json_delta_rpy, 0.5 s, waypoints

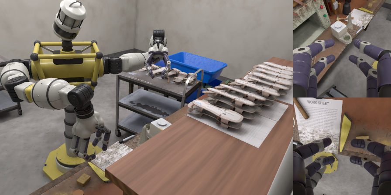R 866 83 137, -3 15 -99, 64 -76 -13, 56, tips 29 -45 228, 29 37 213, -29 37 213, -29 -37 213. L 359 601 335, 72 -22 -66, -38 -92 -10, 59, tips 29 48 235, 29 -37 235, -29 -37 235, -29 37 235. Camera 1826 -15 952, -83 31 -46, 31 95 7

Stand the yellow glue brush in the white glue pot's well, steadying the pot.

{"right": {"position": {"x": 9.6, "y": 18.7, "z": -61.1}, "rotation": {"roll": -8.5, "pitch": -1.5, "yaw": -11.6}, "grip": 0.24, "thumb": {"thumb_x": 0.0, "thumb_y": 7.3, "thumb_z": -13.5}, "index": {"index_x": 0.0, "index_y": -0.3, "index_z": -2.5}, "middle": {"middle_x": 0.0, "middle_y": -0.3, "middle_z": -2.5}, "ring": {"ring_x": 0.0, "ring_y": 0.3, "ring_z": -2.5}}, "left": {"position": {"x": -0.2, "y": 0.1, "z": 0.0}, "rotation": {"roll": -0.2, "pitch": -0.3, "yaw": -0.1}, "grip": 0.13, "thumb": {"thumb_x": 0.0, "thumb_y": -17.3, "thumb_z": -2.1}, "index": {"index_x": 0.0, "index_y": 14.4, "index_z": -2.6}, "middle": {"middle_x": 0.0, "middle_y": 14.4, "middle_z": -2.6}, "ring": {"ring_x": 0.0, "ring_y": -14.4, "ring_z": -2.6}}}
